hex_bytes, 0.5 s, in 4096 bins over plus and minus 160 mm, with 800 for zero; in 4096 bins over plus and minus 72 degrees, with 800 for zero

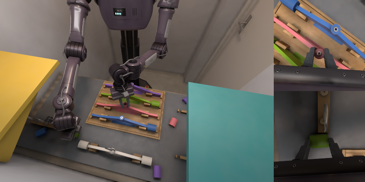R -345 690 176, -24 97 3, 13 0 99, 47. L -67 617 306, 10 95 -29, -95 0 -31, 24. Base. Camera 1595, 0 84 54, 100 1 0

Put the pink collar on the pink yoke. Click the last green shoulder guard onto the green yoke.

800800800800800800A987E07EB876800800800FFF800800800
